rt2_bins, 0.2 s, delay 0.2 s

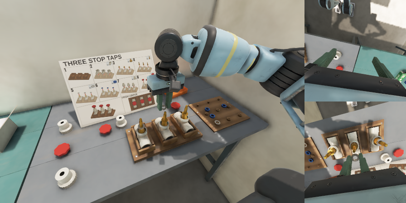R 518 -200 957, 0 0 -100, -1 100 0, 22. L 349 260 995, 0 0 -100, 0 100 0, 110. Base. Camera 217 -33 1247, 73 -29 -62, -37 -93 0

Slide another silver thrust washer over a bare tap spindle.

0 120 128 127 128 128 128 255 128 128 128 128 128 128 0 128 128 128
